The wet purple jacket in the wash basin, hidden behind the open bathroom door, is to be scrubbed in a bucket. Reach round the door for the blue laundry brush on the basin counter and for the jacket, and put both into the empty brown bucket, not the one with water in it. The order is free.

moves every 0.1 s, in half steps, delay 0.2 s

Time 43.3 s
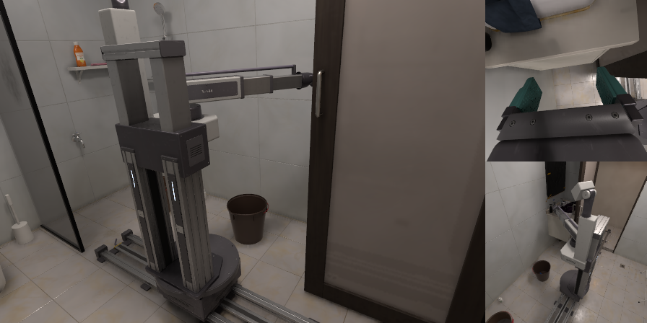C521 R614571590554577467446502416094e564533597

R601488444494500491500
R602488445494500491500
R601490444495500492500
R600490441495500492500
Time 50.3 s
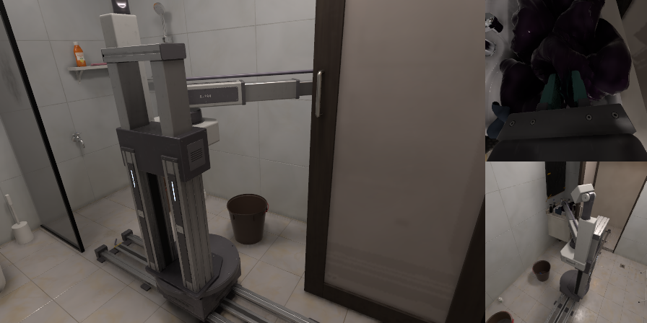C521 R671568552564564457445500417022e614538570

R498444499e498454499
R500442500e497454501
R499444502e497454501
R499444502e497454501
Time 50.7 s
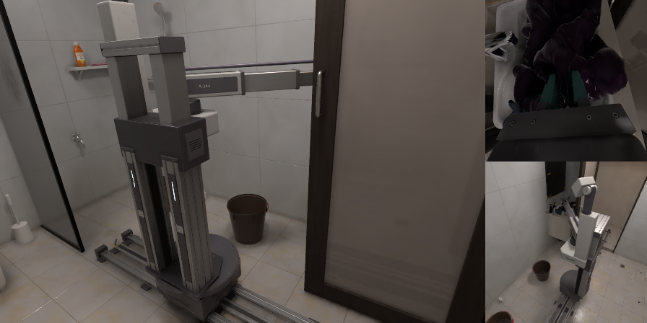C521 R670557552565563457445500417022e614528570

R497444501e497454501
R498444499e498454499
R498444499e498454499
R500444500e497454501
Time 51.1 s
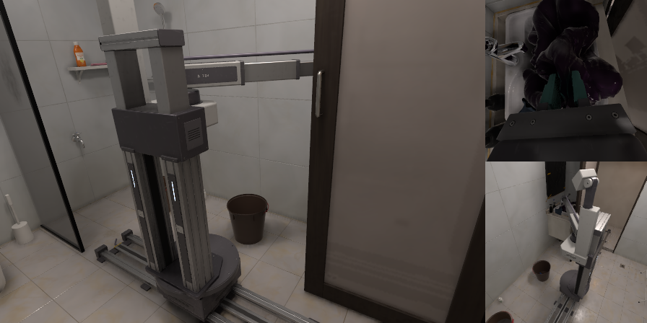C521 R670547553565563457445500417022e614518571

R499442502e497454501
R499442502e497454501
R497446501502498504490e497454501
R497444501e497454501
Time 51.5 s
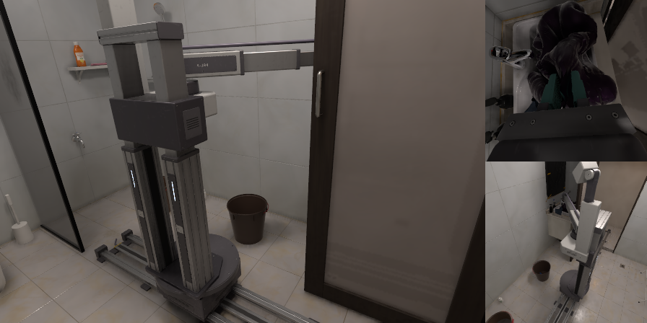C521 R671537552565563457445500417020e614508570

R497444501e497454501
R497442501e499454502
R497442501e499454502
R497442501e499454502
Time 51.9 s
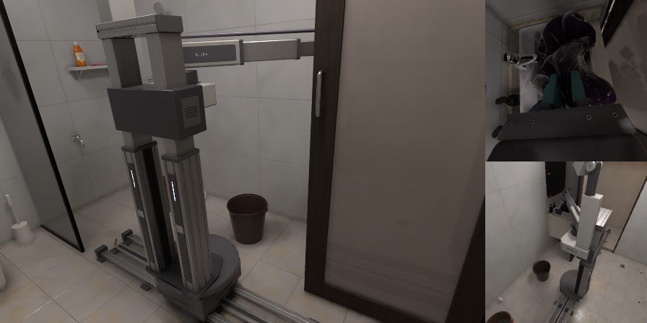C521 R671527552565563457446499416018e614498570

R497442501e498454503
R497442501502500504492e499454502
R497444501502500504492e499454502
R497442501502500504493e498454503
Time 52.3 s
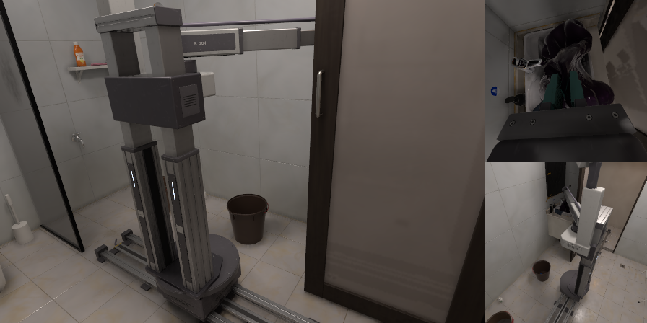C521 R671517552565563457446500416014e614488570

R497444501503500502493e499454502
R496442502503500502493e499454502
R497444501502500504500e499454502
R497442501e500454504
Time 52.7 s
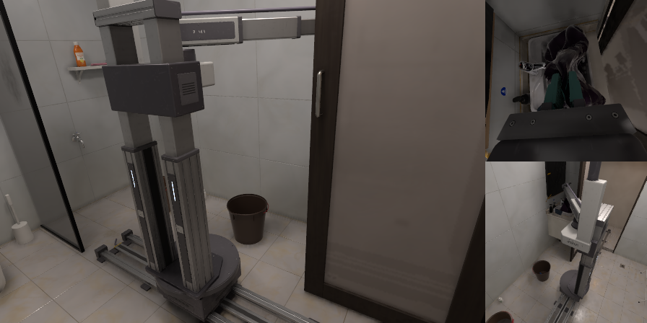C521 R671507552565563458445500416013e614478570

R497442501e499454502
R496442502e498454503
R496442502e498454503
R497442501e499454502
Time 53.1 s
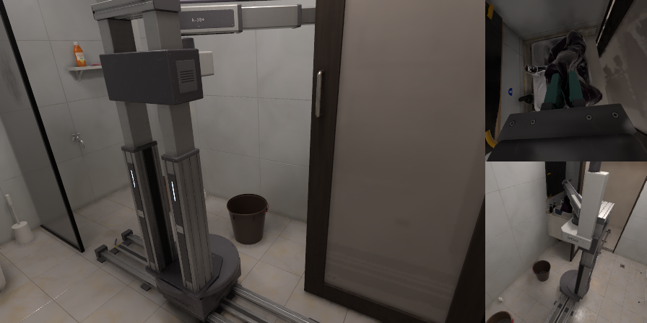C521 R671497552565563457445500416013e614468570

R497446501e500454500
R497452501e501454498
R494460501e500460500
R494470501e500474500
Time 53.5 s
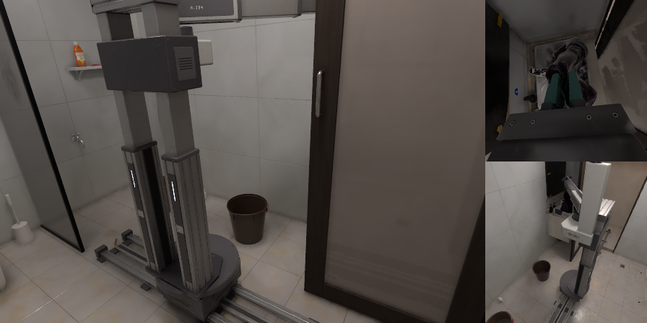C521 R671488552565563458445500416013e614458570

R494480501e500486500
R496488502
hold
hold
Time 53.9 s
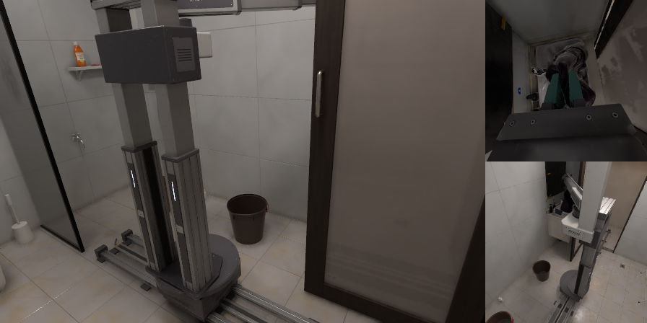C521 R671482552564564458445500416013e614451570

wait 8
R489498498
R482498498
R473496494
R466496494
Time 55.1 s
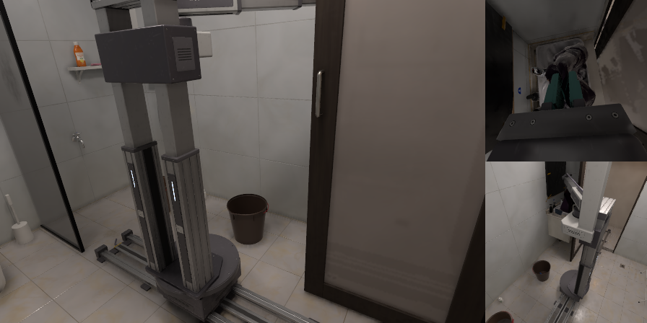C521 R670482552564564458445500416013e614451570

R458496492
R449498491
R440498490
R434498495
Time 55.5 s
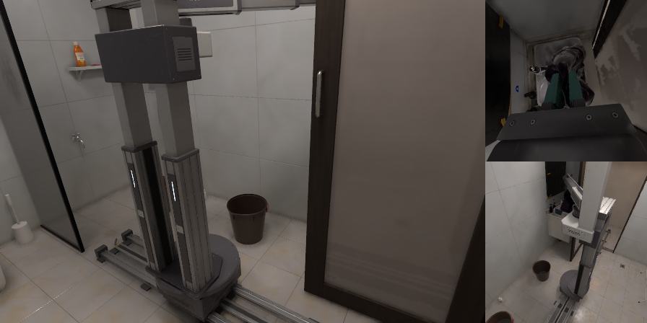C521 R665482551564564458445500416013e608451569

R429498511500500500500
R424500529502500501500
R420502546
R418502557502500501500
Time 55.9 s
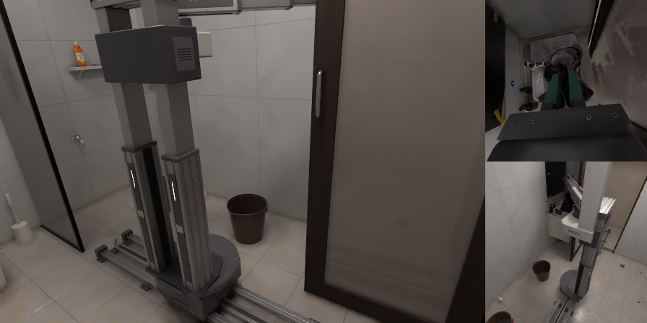C521 R652482550564564458446500416013e596451568

R414502563502500504500
R412504567
R412504567502500504500
R410504566502498504500
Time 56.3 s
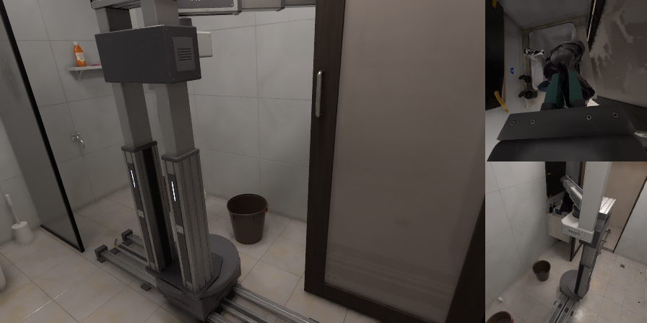C521 R636483561563566459445500416013e580451576

R408504562504498505500
R407504559
R404504557502500504500
R403504554
